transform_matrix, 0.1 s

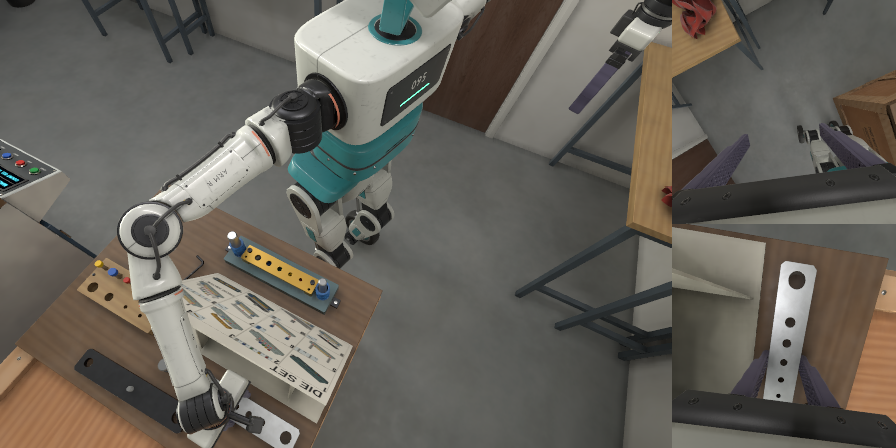R 275 -676 14, 0 0 -100, 29 -96 0, 54. L 407 330 401, 0 0 -100, 0 -100 0, 128. Base. Camera 417 -538 910, -31 36 -88, 72 70 4
right matrix: 0.956 0.293 -0.001 0.275 0.293 -0.956 0.001 -0.676 -0.001 -0.002 -1.000 0.014; gripper: 0.054
left matrix: 1.000 0.000 0.000 0.407 0.000 -1.000 0.000 0.330 0.000 0.000 -1.000 0.401; gripper: 0.128
base: 0.000 0.000 0.000

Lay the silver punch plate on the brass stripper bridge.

right matrix: 0.956 0.293 0.000 0.275 0.293 -0.956 -0.001 -0.676 0.000 0.001 -1.000 0.020; gripper: 0.044
